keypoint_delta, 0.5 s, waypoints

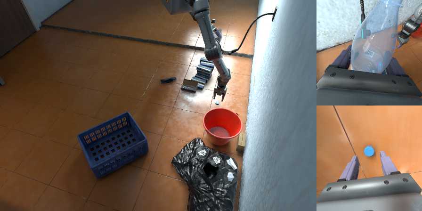R 443 1333 1265, 0 100 0, 91 0 -41, 56. L 441 999 1617, 59 58 -56, -75 13 -65, 79. Base. Camera 1398, -3 74 67, 100 5 0

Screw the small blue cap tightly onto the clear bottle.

R501550500508499497493499504 L500500502504499502497500496 B500500500
